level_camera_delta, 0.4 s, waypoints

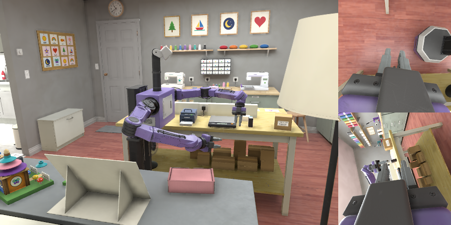R 280 541 1371, 83 21 52, -18 98 -11, 30. L 478 526 1680, -19 88 -43, -92 0 40, 20. Base. Camera 1465, -1 25 97, 100 2 0

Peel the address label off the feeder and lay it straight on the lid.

R499500500500500500500 L498499500500500500500 B375500499
